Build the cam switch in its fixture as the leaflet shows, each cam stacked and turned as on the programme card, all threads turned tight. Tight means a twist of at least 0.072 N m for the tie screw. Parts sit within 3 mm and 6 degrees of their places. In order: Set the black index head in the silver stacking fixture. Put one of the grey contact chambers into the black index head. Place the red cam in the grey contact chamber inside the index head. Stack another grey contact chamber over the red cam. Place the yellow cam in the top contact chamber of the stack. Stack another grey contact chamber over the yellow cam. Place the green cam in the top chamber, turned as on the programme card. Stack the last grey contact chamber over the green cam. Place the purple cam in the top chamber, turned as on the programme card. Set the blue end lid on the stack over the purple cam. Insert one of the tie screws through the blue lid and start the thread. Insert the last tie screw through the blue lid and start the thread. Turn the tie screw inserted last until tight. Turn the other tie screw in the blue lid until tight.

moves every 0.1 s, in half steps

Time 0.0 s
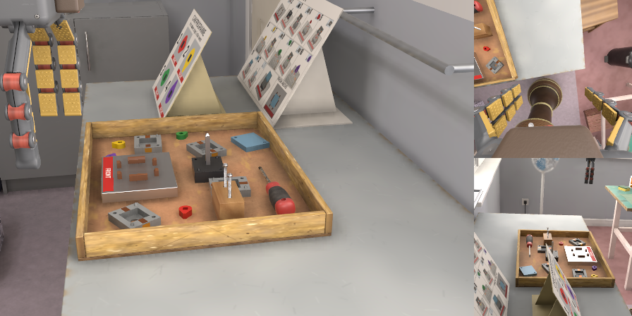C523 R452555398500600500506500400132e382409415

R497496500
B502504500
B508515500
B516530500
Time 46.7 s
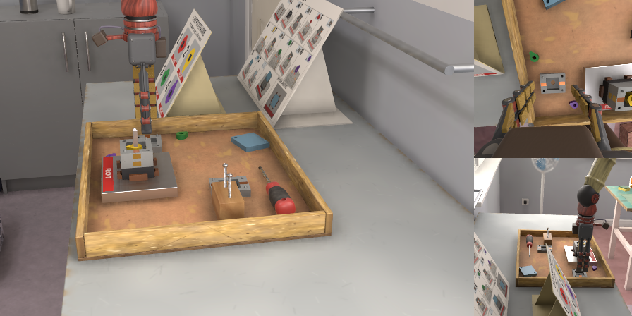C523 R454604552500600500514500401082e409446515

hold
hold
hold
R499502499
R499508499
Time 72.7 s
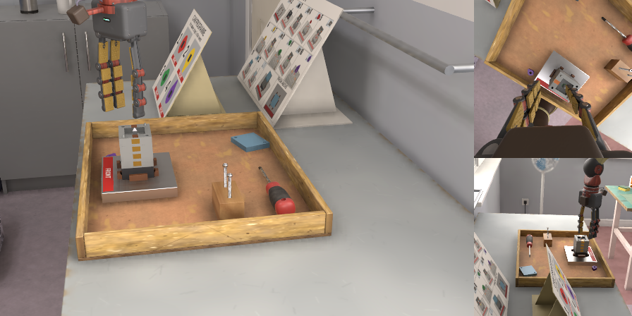C523 R449584518500600500581500441053e404424491

R460506549500382500500
R462526550501394501500
R462548550501412501500
R465572545501444501500
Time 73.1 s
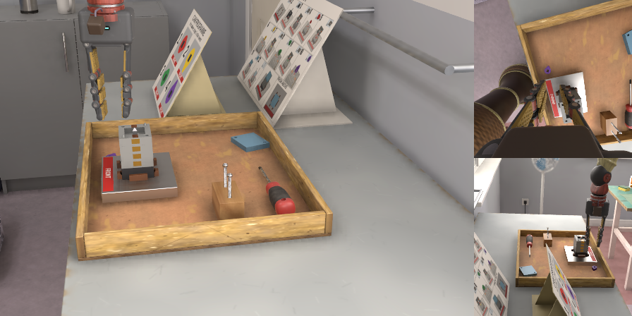C523 R442591529500600499600500508031e402428500

R471580536501472499500
R479564524
R485540513
R493516504
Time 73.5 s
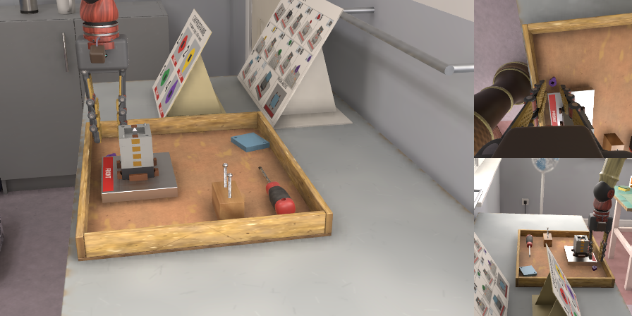C523 R438604534500600499599500515031e405437508

hold
hold
hold
hold
R499502499
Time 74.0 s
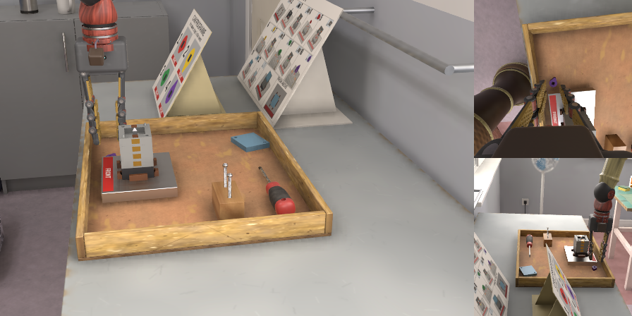C523 R438604534500600500599500514031e406438508

R499508499
R499518499
R499526499
R499530499501498501500
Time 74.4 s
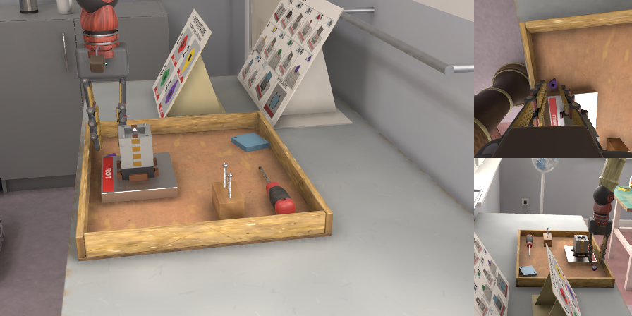C523 R438608534500600500599500514031e407441509

R499530499
R499522499
R497514497
hold
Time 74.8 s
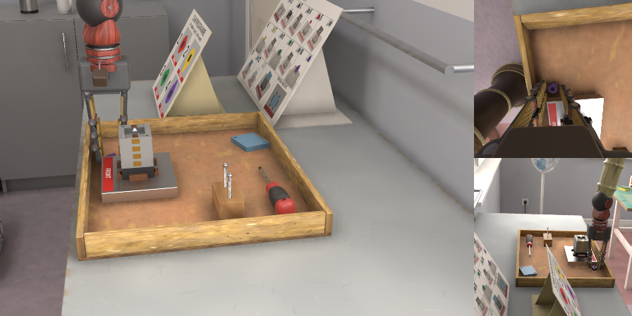C523 R438613534499600500599501515031e410446511

R497498497
hold
hold
R499498499500500500482
hold
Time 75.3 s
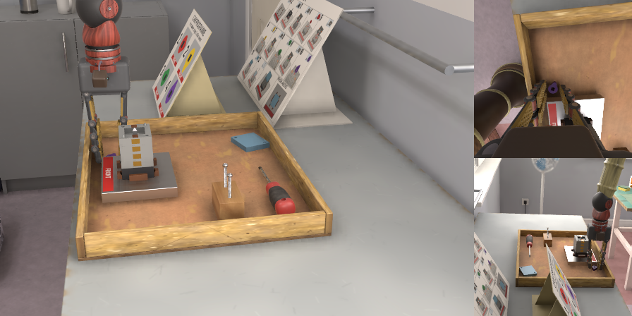C523 R438613534499600500599501515031e410446511

hold
hold
hold
hold
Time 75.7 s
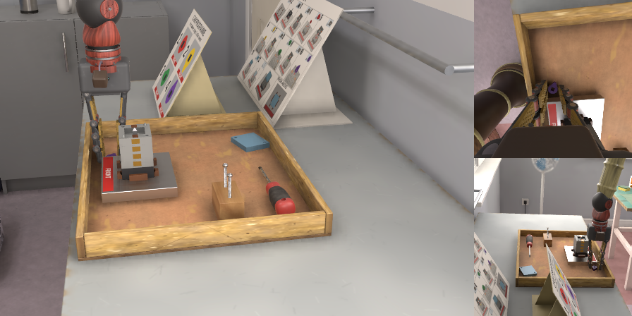C523 R438614534499600500599501515021e410446511

hold
hold
hold
R497496497500500500490
R497494497
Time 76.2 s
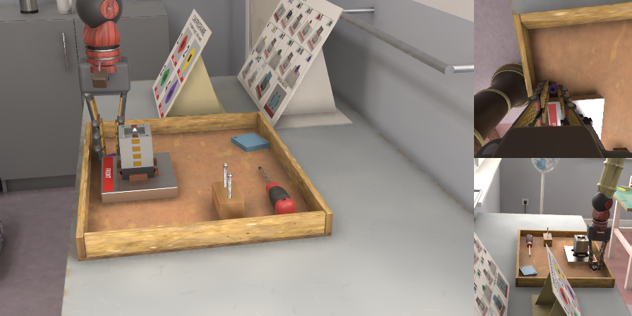C523 R438614534499600500599501515020e410446511

R499480499
R499462499500502497500
R502434496500510497500
R504414489500522500500
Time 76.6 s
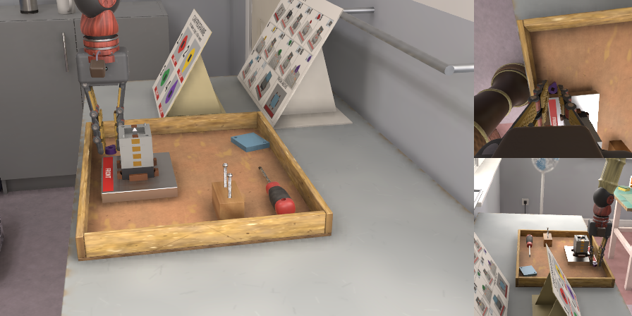C523 R438607534501600500599499512020e407441509

R514400480500550500500
R520404466500580503500
R533420452500604503500
R539444441499612501500
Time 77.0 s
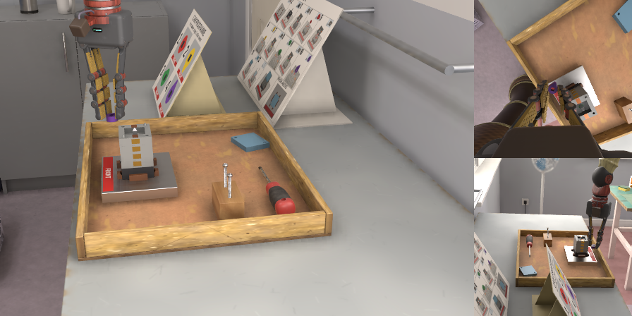C523 R442589528500600501593500463020e402427499

R544470435499604501500
R544488435499586501500
R538496440499554501500
R531496451499526499500
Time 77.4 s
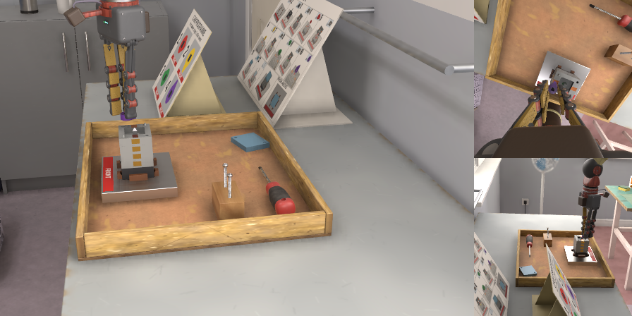C523 R452585515499600501556501417020e405425490

R520496466
R511496477499502499500
hold
hold
